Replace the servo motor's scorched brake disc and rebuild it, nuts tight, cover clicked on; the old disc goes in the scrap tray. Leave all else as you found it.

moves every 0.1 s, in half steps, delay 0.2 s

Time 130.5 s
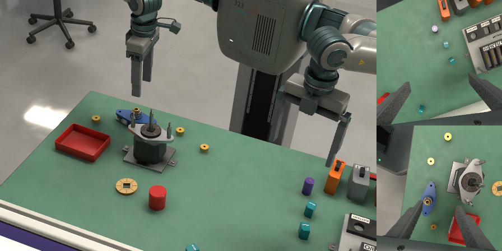C538 R487714566499600500472500404072e439637636 L581698486500600500583500444128e659651514

R533482414500488500500
R527530426500488500500
R521566442497490500500e525536437
R512582462497492500500
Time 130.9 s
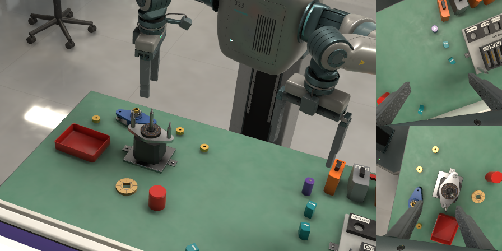C538 R493709551500600501479501402072e447636622 L581698485500600500583500444128e659651514

R505580482
R502562494498496499500
R500542500
R500522503
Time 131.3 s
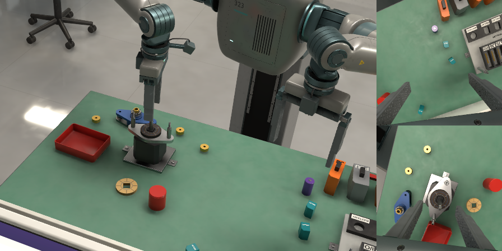C538 R494723545499600500483500401072e448643615 L581698485500600500583500444128e659651514

hold
hold
hold
R498506503
